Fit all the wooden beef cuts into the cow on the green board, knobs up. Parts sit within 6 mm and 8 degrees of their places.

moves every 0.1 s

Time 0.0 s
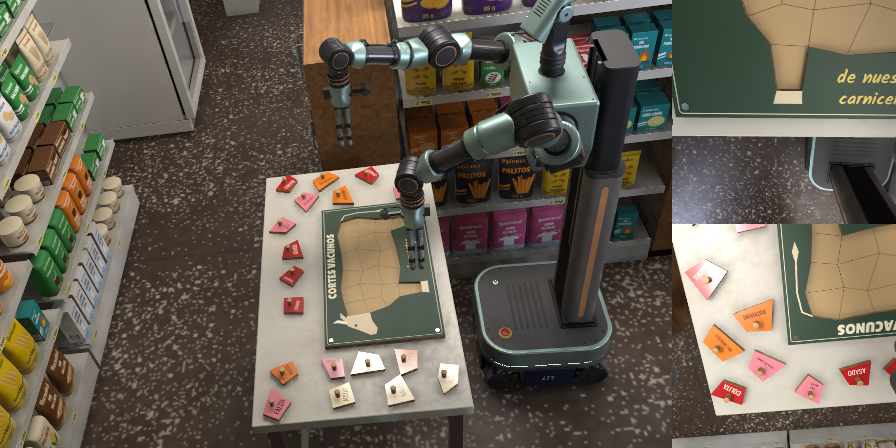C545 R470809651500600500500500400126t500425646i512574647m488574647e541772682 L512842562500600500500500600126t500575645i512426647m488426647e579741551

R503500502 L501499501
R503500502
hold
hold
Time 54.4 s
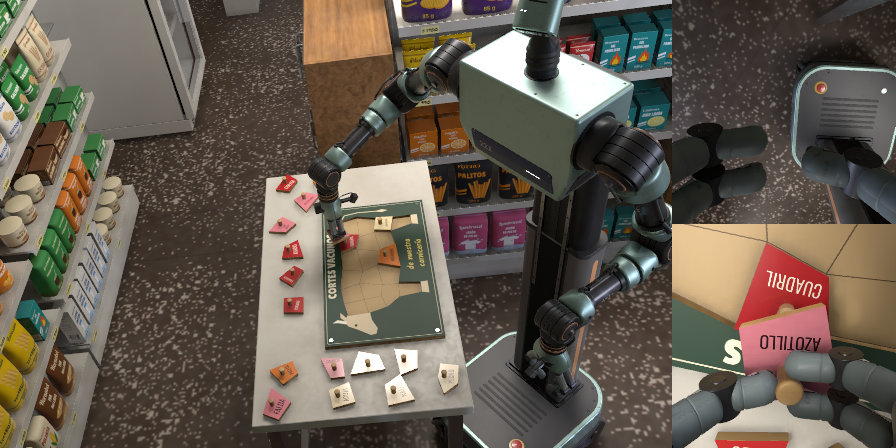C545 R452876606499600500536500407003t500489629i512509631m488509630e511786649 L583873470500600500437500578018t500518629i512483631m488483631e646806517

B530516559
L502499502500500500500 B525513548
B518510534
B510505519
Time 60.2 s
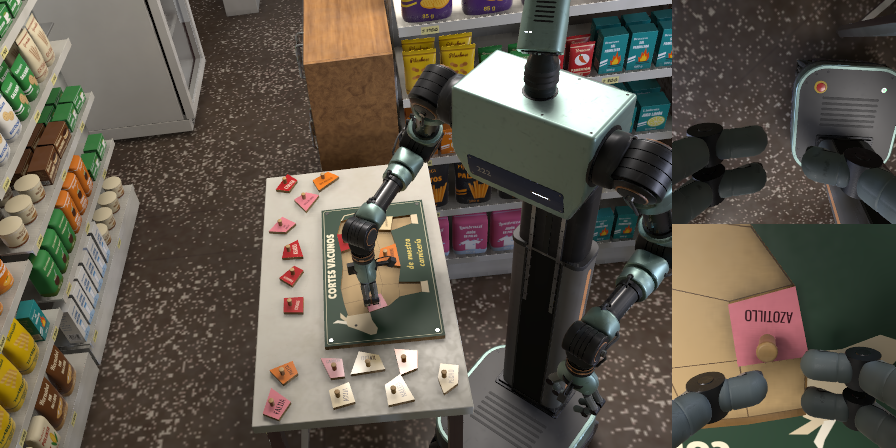C545 R478878549501600494517494402017t500482629i512517630m488517630e522801617 L592873458500600500426500567018t500518629i512483631m488483631e647806514

R488498457501496500500
R486499448501494500500
R485499446502494501500
R485499447502494501500
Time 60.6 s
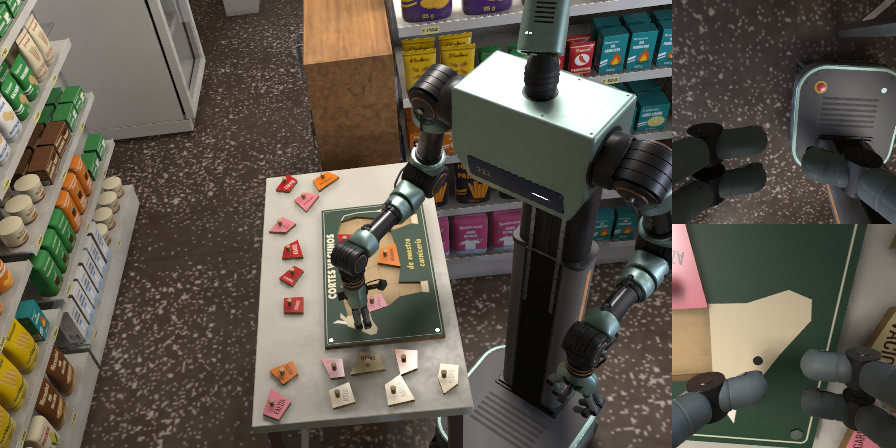C545 R471878528501600496524496403017t500482629i512517630m488517630e522811594 L592873458500600500426500567018t500518629i512483631m488483631e647806514

R485499448501494501500
R485499447501494501500
R485499447501494501500
R485499447501494501500
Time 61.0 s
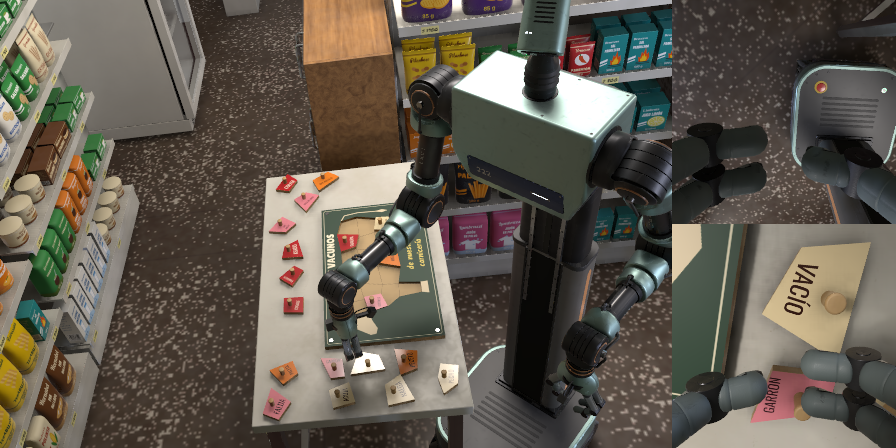C545 R464879506501600498533498406017t500482629i512517630m488517630e518813569 L592873458500600500426500567018t500518629i512483631m488483631e647806514

R485499446501494501500
R486499449501495501500
R488501456500495501500
R491504467500496501500
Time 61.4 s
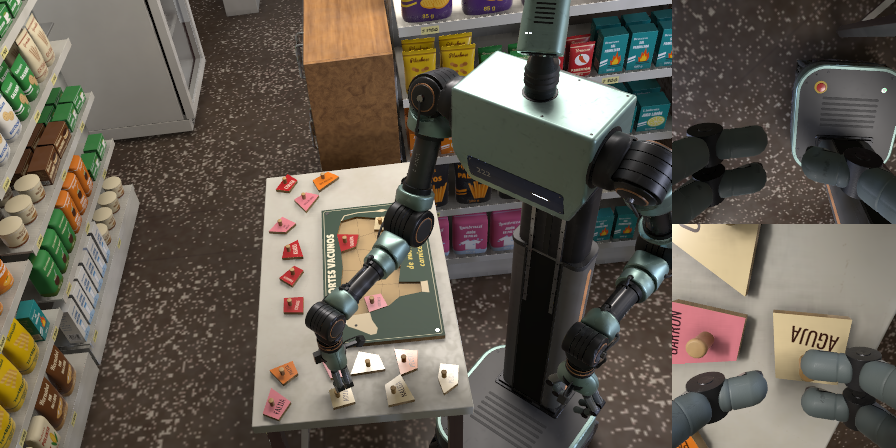C545 R457879486500600500540500408017t500482629i512517630m488517630e509807547 L592874458500600500426500567018t500518629i512483631m488483631e647806515

R495505483
R498503493
hold
R500500501
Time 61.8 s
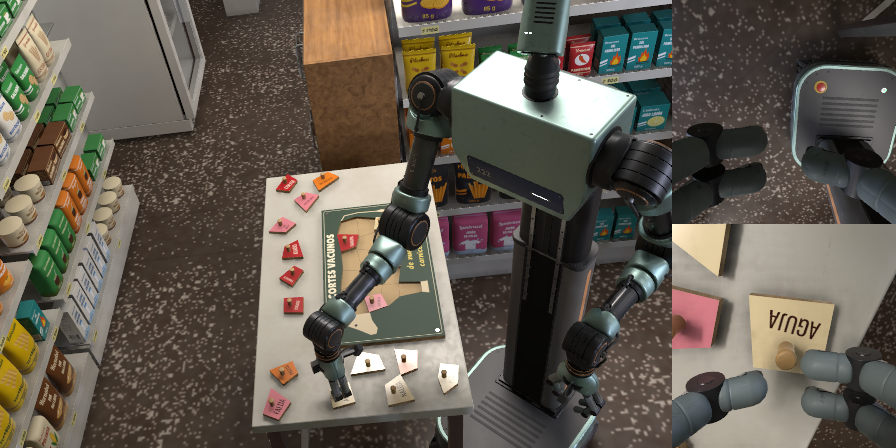C545 R456881483500600500541500409017t500482629i512517630m488517630e506804542 L592873458500600500426500567018t500518629i512483631m488483631e647806515

hold
hold
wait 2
R500499502
hold
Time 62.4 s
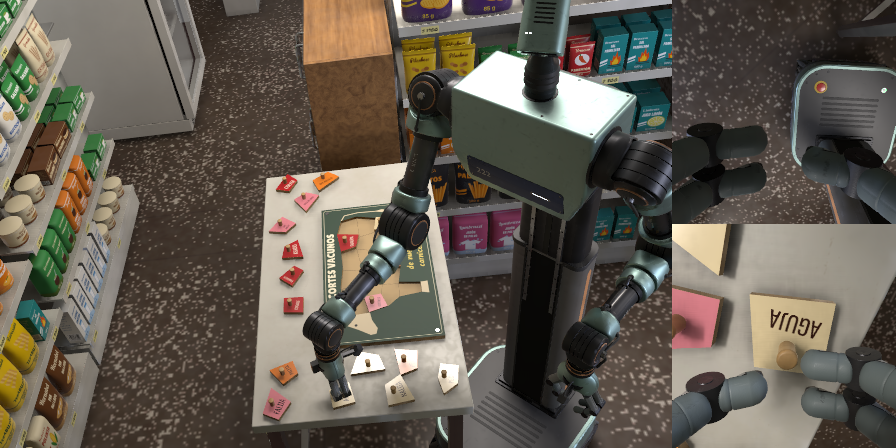C545 R456881483500600500541500409017t500482629i512517630m488517630e506804542 L592873458500600500426500567018t500518629i512483631m488483631e647806515

hold
hold
R501506501
R501512502500500499500t500501500
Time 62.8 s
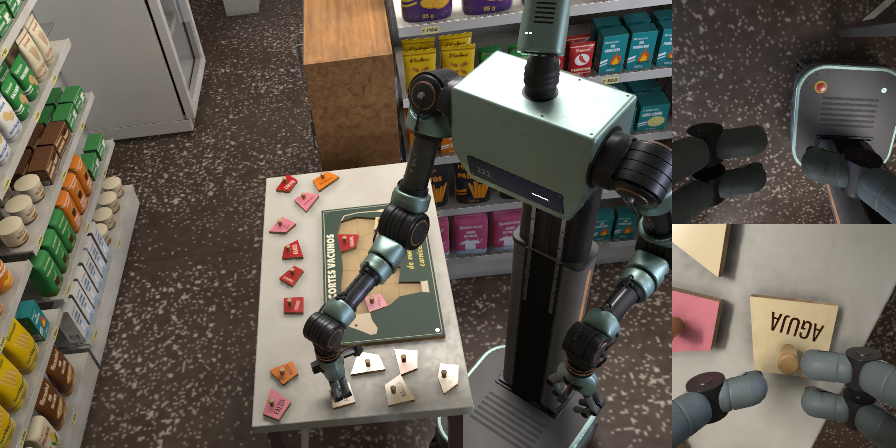C545 R456883483500600500541500409017t500482629i512517630m488517630e506804542 L592873458500600500426500567018t500518629i512483631m488483631e647806515

R501516501t500503499i500499499m500499499
R500516501t500503500i500497500m500497500
R501513501t500501500i500499500m500499500
R501508501t500501500i500499500m500499500
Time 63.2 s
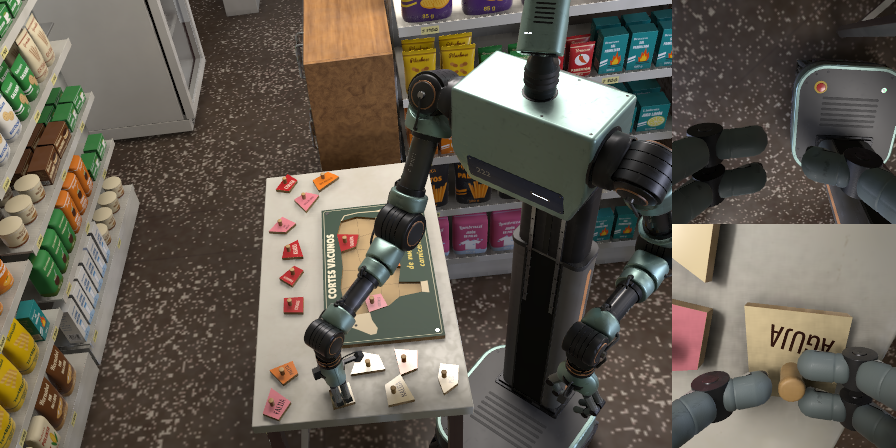C545 R456889483501600500541500409013t500485629i512515630m488515630e504802540 L592873458500600500426500567018t500518629i512483631m488483631e647806515

Rt500501500i500498500m500498500
Ri500499500m500499500
Ri500499500m500499500
Rt500504500i500496500m500496500
hold
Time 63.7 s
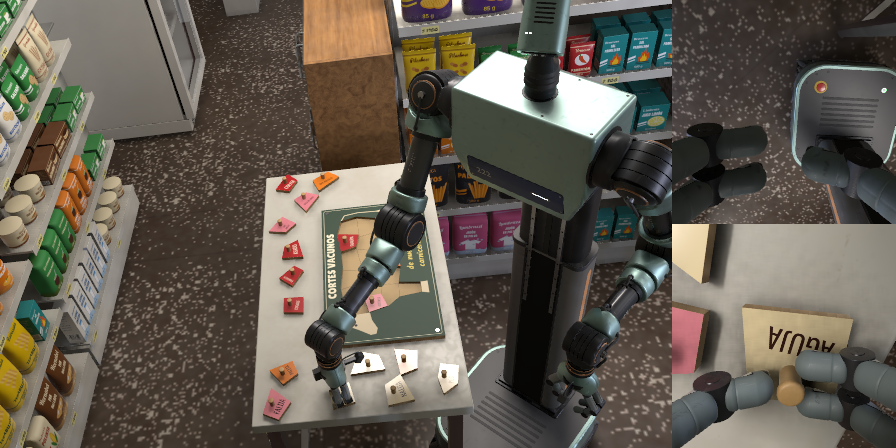C545 R456889483500600500541500409010t500486629i512514630m488513630e504802540 L592873458500600500426500567018t500518629i512483631m488483631e647806515

Ri500496500m500496500
Rt500503500i500495500m500495500
Rt500498500m500501500
Ri500495500m500501500
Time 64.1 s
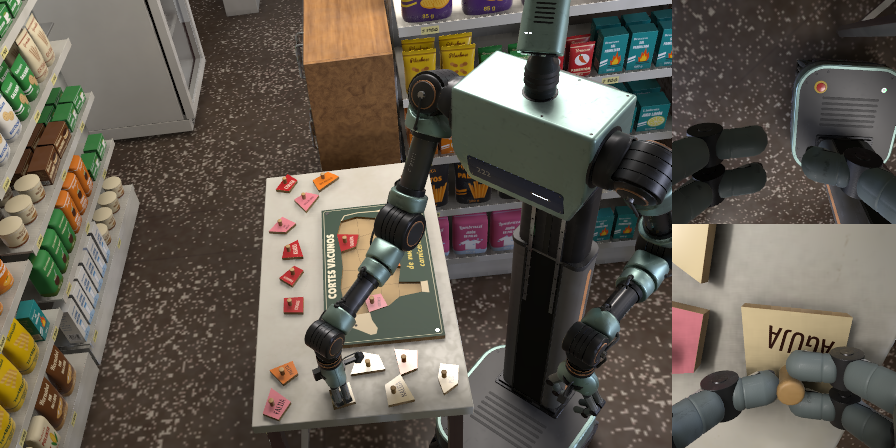C545 R456889483500600500541500409003t500489629i512509631m488510631e504802540 L592873458500600500426500567018t500518629i512483631m488483631e647806515

Rt500499500i500498500m500499500
Rt500503499i500499499m500497499
R500496501
R500489501
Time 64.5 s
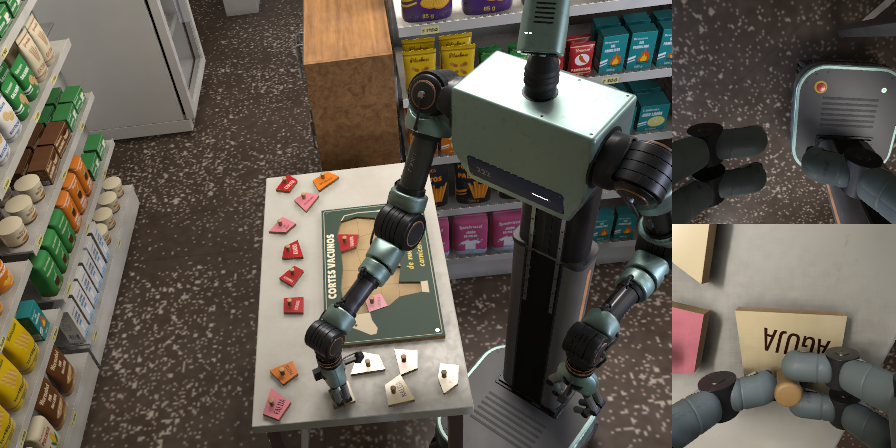C545 R456889483500600500541500409003t500488629i512507630m488509630e504802540 L592873458500600500426500567018t500518629i512483631m488483631e647806515

R501480504
R501472509
R502473521
R502479536
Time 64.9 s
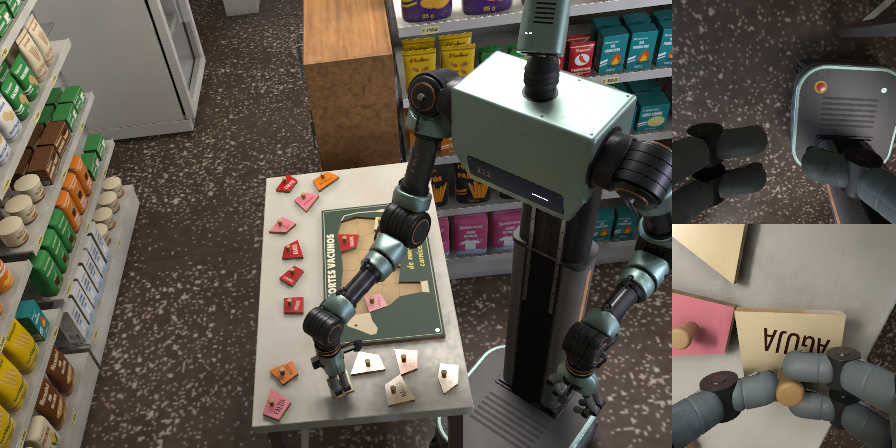C545 R456879487500600500541500409002t500489629i512508630m488509630e508806546 L592873458500600500426500567018t500518629i512483631m488483631e647806515

R503488549500501499500
R503494555
R503498558499501499500
R503500558499501499500
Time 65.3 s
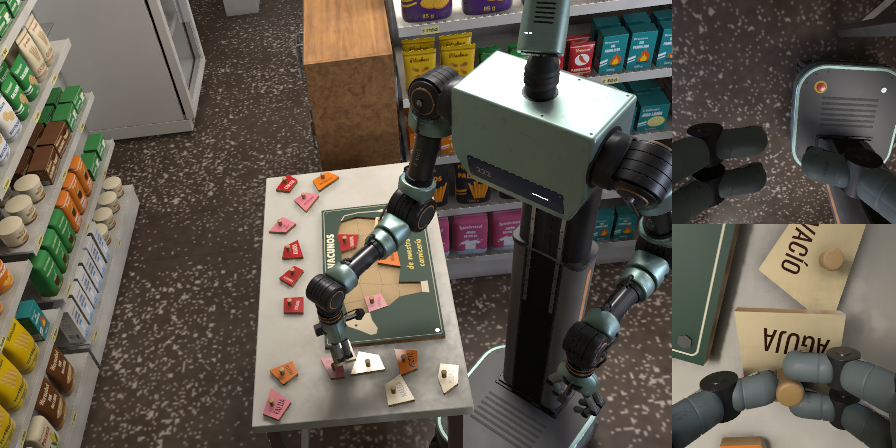C545 R458876508501600499540498408002t500489629i512508630m488509630e512812567 L592873458500600500426500567018t500518629i512483631m488483631e647806514

R503500557500502499500
R503500557500502499500
R503500557
R504500556499501499500
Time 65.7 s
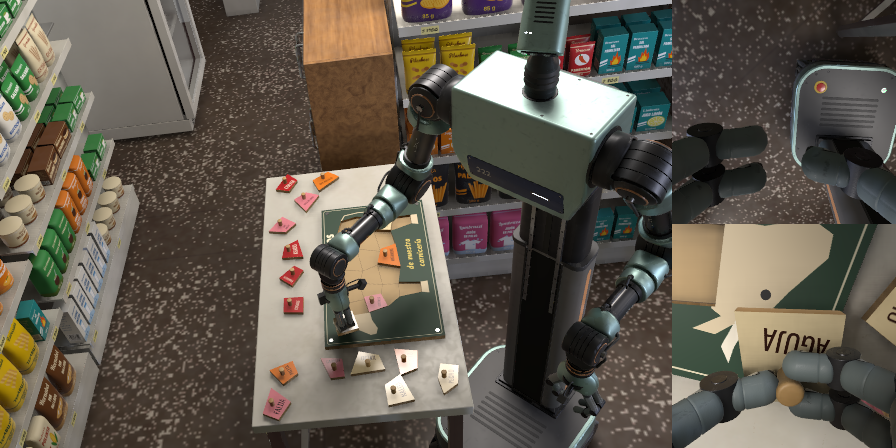C545 R460876532502600498538497407002t500489629i512508630m488509630e512810592 L592873458500600500426500567018t500518629i512483631m488483631e647806514

R504499557
R503499556499501499500
R503500553
R503500547500501499500
